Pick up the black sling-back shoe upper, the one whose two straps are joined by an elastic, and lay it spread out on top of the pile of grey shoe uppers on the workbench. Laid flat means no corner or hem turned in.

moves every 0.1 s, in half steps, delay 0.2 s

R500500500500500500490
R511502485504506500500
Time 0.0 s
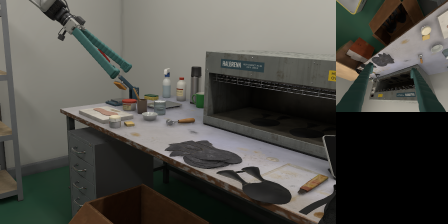C513 R453546628574566492512499599190e350443515

R530508466510514501480
R549514445516524503500
R560516433520530503471
R566518426522532503500
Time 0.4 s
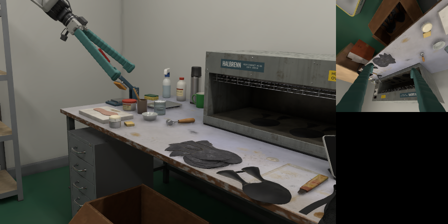C513 R457547623573567490519494598188e350443514

R568518422522532501475
R566520422522532501500
R566520422520534501483
R568518424520534503500
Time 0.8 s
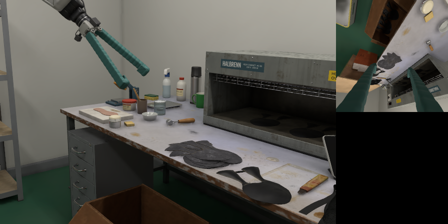C513 R471551608569571485541479589154e353442509

R568518424520532503485
R568518422522532501500
R566520424522532501485
R568520424520534501500
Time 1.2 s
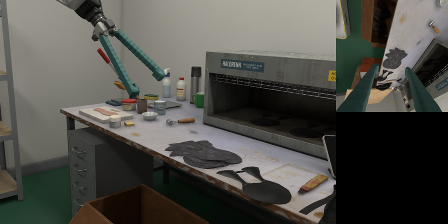C513 R485555592562576481561468572133e357442505

R568518424520534501485
R568520424520532499500
R566518422520532499485
R568518424520532501500
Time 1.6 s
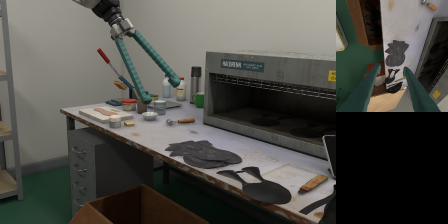C513 R500559576555581480577460549114e361442503

R568518424520534501485
R568518424520534501500
R568520424520532499485
R568520424520532499500
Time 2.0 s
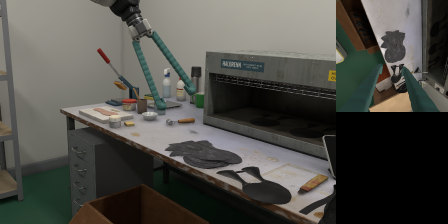C513 R514563560549585481587456523094e366442501

R566518424520534499485
R568518424520534501500
R568520424520532501485
R568520424518532501500
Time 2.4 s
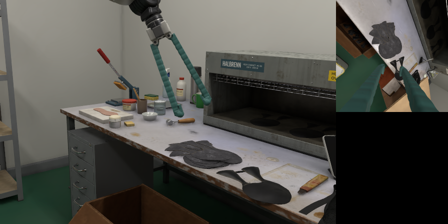C513 R528567544542589484590456494074e374443499

R566520424518534499485
R568524428520534499500
R568524428520532499485
R568526430520532501500
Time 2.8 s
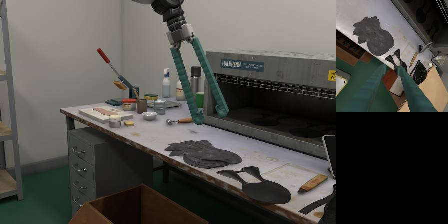C513 R543572528537592489586462466055e385445497

R566528432520534501485
R567532434520534501500
R567534436520532501500
R567538440520532499500
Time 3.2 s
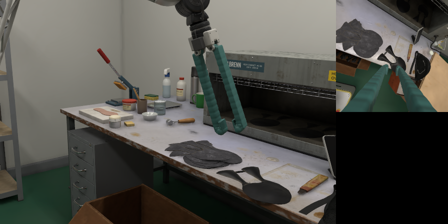C513 R557578514533594496576471441035e398449493

R565538442520534499500
R563542447520534501500
R565546448520532501500
R562552453518530501500
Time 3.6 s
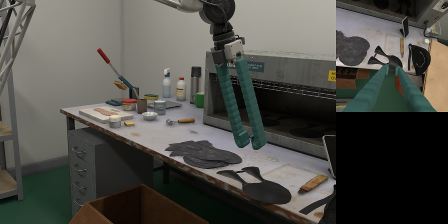C513 R571586501530595503559484421034e413454488

R560552459518528499500
R552550467514524499500
R541540476510518497500
R525526487506510498500
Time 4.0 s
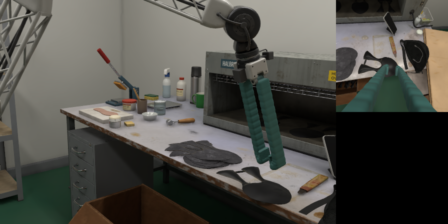C513 R584596492530595510541497409034e427461481

R510512493
hold
hold
hold
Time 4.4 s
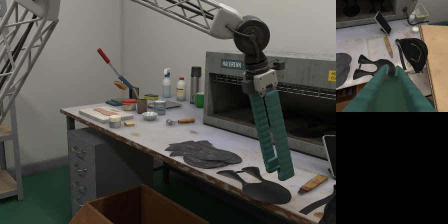C513 R589601489531594512536501407034e433464479

R502520504
R504542508
R507560510
R504560508500502500500
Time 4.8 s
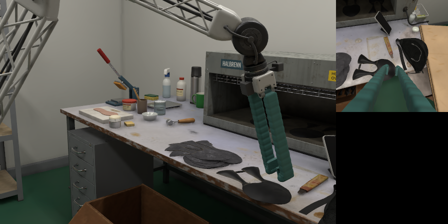C513 R589604490531594512536500407034e433464479

R504556506
R502546504
R500534502
R500528500500500500466
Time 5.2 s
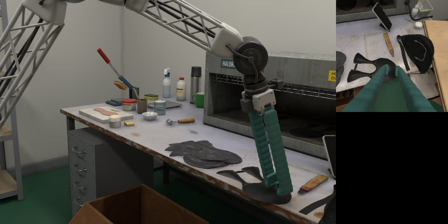C513 R590616492531594512535500406034e438467480

R502516500
R500508500
hold
hold
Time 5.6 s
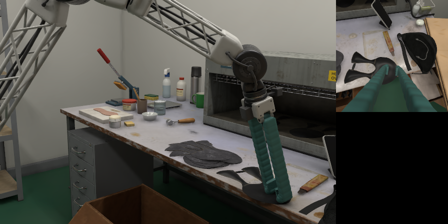C513 R590620492531594512535500406032e440468480

hold
hold
hold
hold
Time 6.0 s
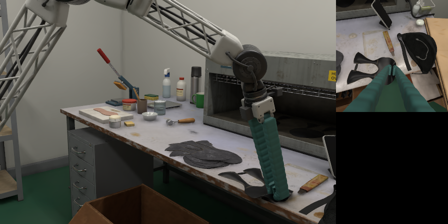C513 R590620492531594512535500406003e440468480

hold
R498492502
R498472504
R497446510
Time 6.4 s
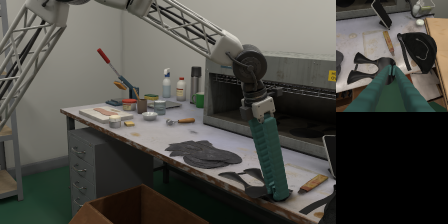C513 R590620492531594512535500406002e440468480

R495428514
R491416523
R490410531
R486406539
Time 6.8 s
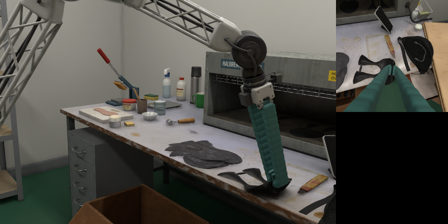C513 R589609494531594512535500406002e436466481

R484406545
R481410553500498500500
R479412561
R475414565
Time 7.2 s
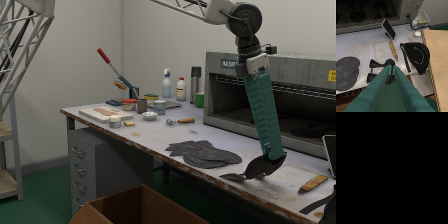C513 R586589502531594511535500406002e429462484

R474418570502498502500
R470424576
R468428582
R467438586
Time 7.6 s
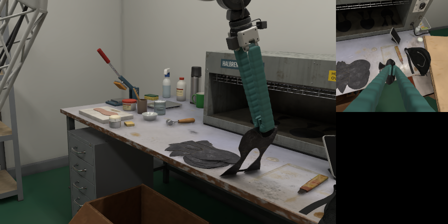C513 R581571516531594511536499407002e422458489

R463446592502498502500
R457456596
R455466599
R453478599502498500500
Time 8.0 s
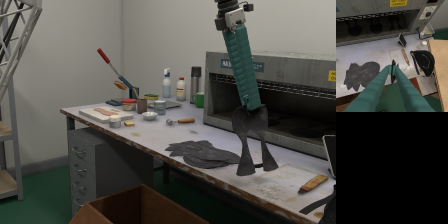C513 R573559535531595511536499407002e416456495

R453488601
R451496601502496502500
R451500601
R451504601
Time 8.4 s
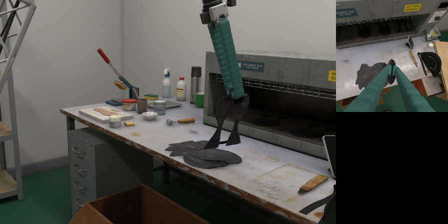C513 R563555556531594511537498407002e410454502

R449504601
R449504603
R449504603504496502500
R451506601
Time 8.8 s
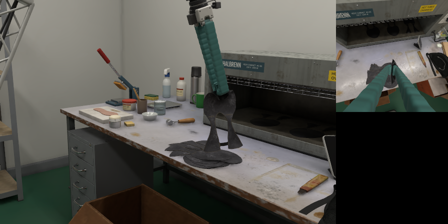C513 R553555577530595511537499407002e405453509

R451504601
R449504601502498502500
R451504599
R457502590
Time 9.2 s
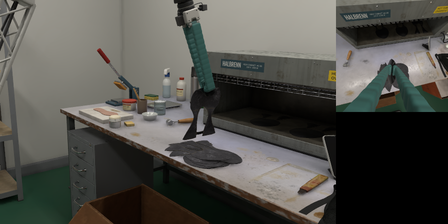C513 R542556599530595512539499408002e402453517

R462502578
R469502560
R478502543502498502500
R489502523
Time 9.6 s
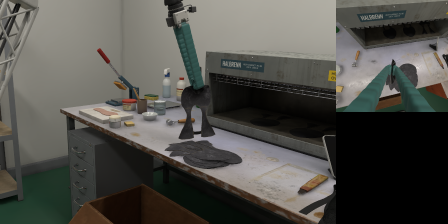C513 R533557617530595511539499408002e400455525

hold
R500498500502498500500
hold
hold
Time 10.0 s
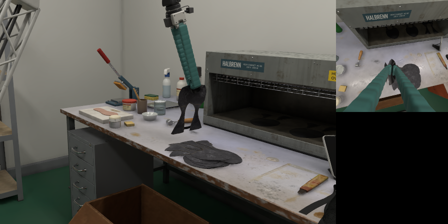C513 R531557621529595512540500408002e400456527

hold
R507514484
R514528465
R521540447
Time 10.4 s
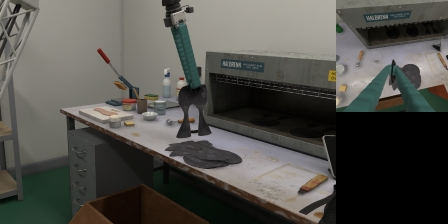C513 R531557621529595513540500409002e400455527

R527546436
R530554428
R528558424
R528558422
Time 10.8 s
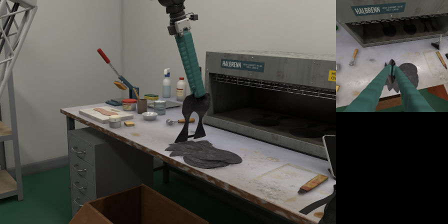C513 R536566609529595514541501409002e401454522

R528560420
R528562418498500502500
R526562420
R526564422500500502500
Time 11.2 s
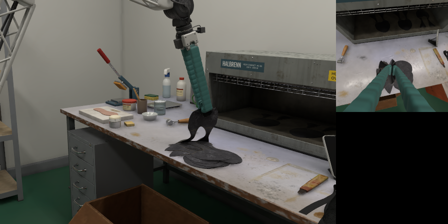C513 R542579593529595514541501409002e402453516

R522564427504500502500
R520564429506498504500
R518562433506498506500
R517560439504498506500
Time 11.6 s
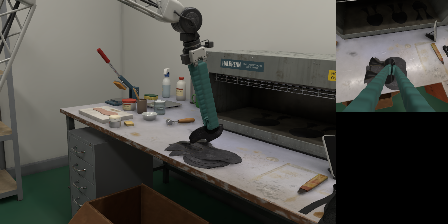C513 R547593577527595517541504409002e407454510

R515558447
R512554455
R508550464
R501540484
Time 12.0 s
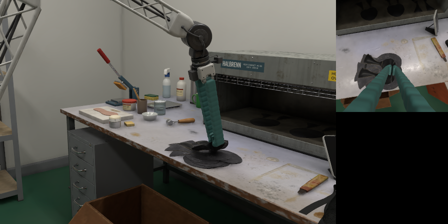C513 R551605565523595521542509410002e413456505

R494534502
R491524517
R491518521
R491516523
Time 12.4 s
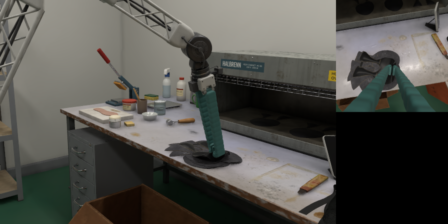C513 R551614562524595520542508410002e416457505

R491514521
R493508512
hold
hold
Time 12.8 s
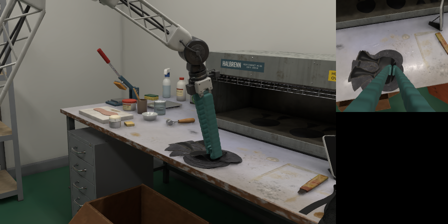C513 R549617566524595519542507410002e416458507

R500502500502500502500
hold
hold
R500500502500500500536
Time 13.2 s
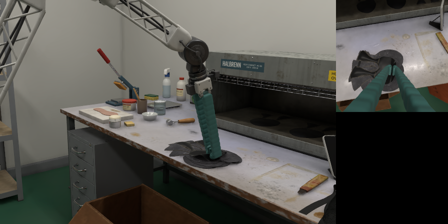C513 R549617567524595520542508410002e416458507

hold
hold
R500502500
hold
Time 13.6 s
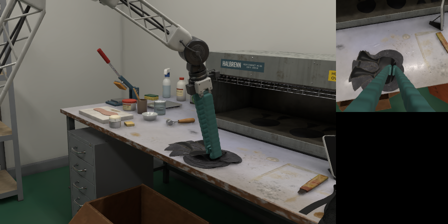C513 R549616567524595520542508410002e417458507

hold
hold
hold
hold
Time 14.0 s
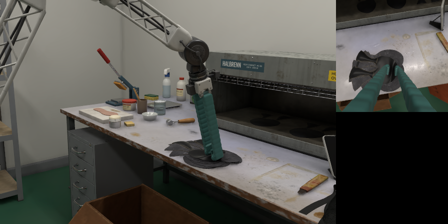C513 R549617567524595520542508410031e417458507

hold
R498496498500500500506
R494476494
R487452489500500500518
R477428483
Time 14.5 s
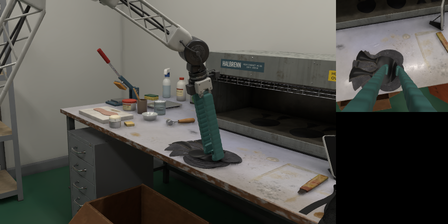C513 R549616567523595520542508410038e417458507

R467416476498500498533
R456414466496500498500
R446418461494502498534
R440426457492502498500
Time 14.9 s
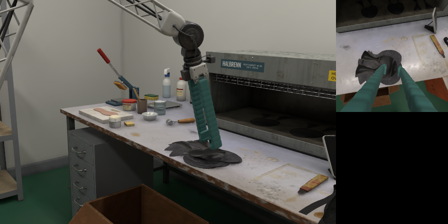C513 R543601562525595519542507410061e407453503

R438432457490502499526
R448446463492502500500
R458458470494502502500
R477476483496502502500
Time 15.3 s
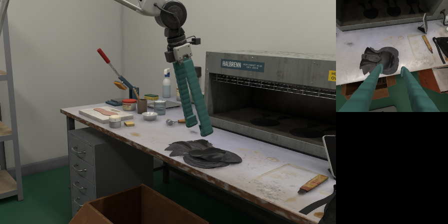C513 R531586553527595514541502409097e389446497

hold
hold
hold
hold
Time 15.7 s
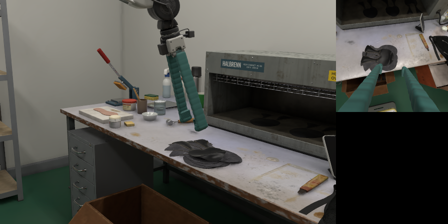C513 R527582550527596512540500408100e382444495

hold
hold
hold
hold
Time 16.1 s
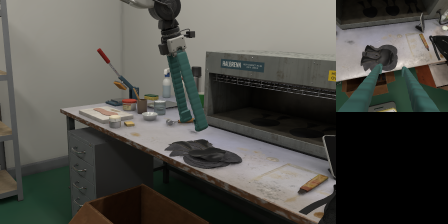C513 R527582550527596512540500408100e383445495

hold
hold
hold
hold
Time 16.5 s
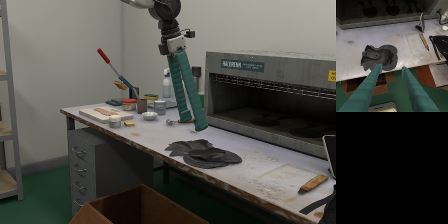C513 R527582550527596512540500408100e383445495

hold
hold
hold
hold
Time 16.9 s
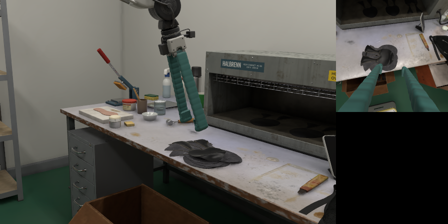C513 R527582550527596512540500408100e383445495

done
